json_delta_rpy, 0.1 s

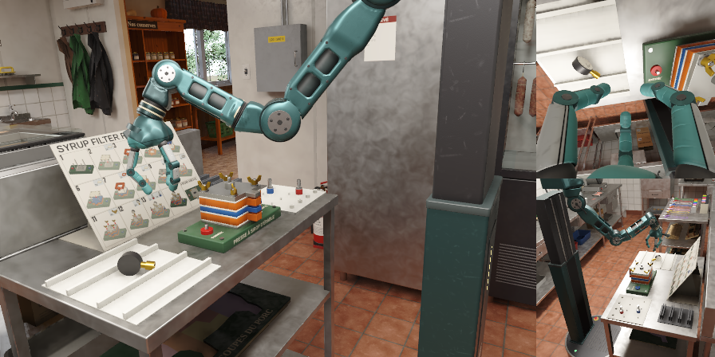R 478 276 174, -15 -4 -99, -60 -79 12, 52, tips 0 -34 153, 29 17 153, -30 17 152. Base. Camera -231 902 435, 53 -80 -27, -84 -54 -4

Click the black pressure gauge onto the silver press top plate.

{"arm": {"position": {"x": 3.2, "y": 26.6, "z": -2.7}, "rotation": {"roll": -0.2, "pitch": 0.5, "yaw": 2.3}}}
